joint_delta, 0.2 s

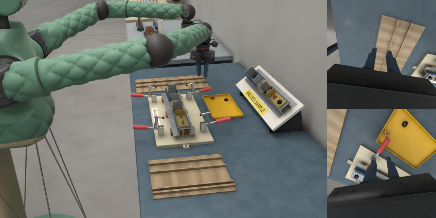R joints 100 3 -102 68 -77 83 17, 872 200 146, 0 0 -100, 73 -69 0, 26. L joints 108 59 -109 81 99 -87 21, 863 549 172, 0 -1 -100, 0 -100 1, 26. Torso joints 622. Base. Camera 518 -1413 748, 9 90 -43, 99 -12 -4

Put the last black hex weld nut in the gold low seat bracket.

R489477498409499509469503 B500500500
